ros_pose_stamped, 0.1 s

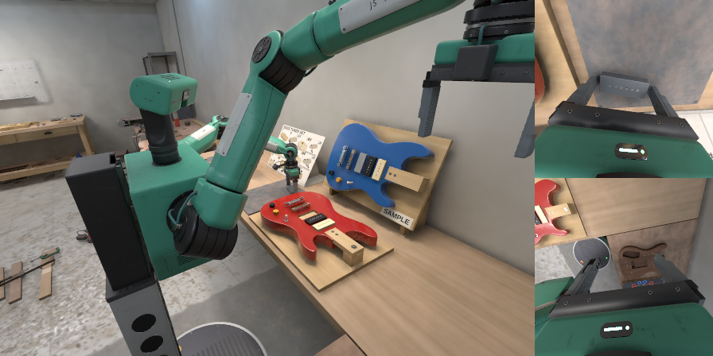R 387 -568 543, 0 0 -100, 0 -100 0, 110. L 670 298 25, 0 0 -100, 25 97 0, 98. Base. Camera -19 -737 655, 42 81 -41, 87 -49 -6
right_pose: {position: {x: 0.3867, y: -0.5679, z: 0.5431}, orientation: {x: -1.000, y: 0.000, z: 0.001, w: 0.000}}
right_gripper: {position: 0.1100}
left_pose: {position: {x: 0.6697, y: 0.2983, z: 0.0249}, orientation: {x: -0.125, y: -0.992, z: 0.002, w: 0.001}}
left_gripper: {position: 0.0982}
base: {forward: 0.0000, left: 0.0000, turn_left: 0.000}

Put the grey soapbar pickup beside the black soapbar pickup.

right_pose: {position: {x: 0.3869, y: -0.5678, z: 0.5431}, orientation: {x: -1.000, y: 0.000, z: 0.001, w: 0.000}}
left_pose: {position: {x: 0.6697, y: 0.2983, z: 0.0248}, orientation: {x: -0.125, y: -0.992, z: 0.002, w: 0.001}}
left_gripper: {position: 0.0582}
base: {forward: 0.0001, left: -0.0001, turn_left: 0.000}
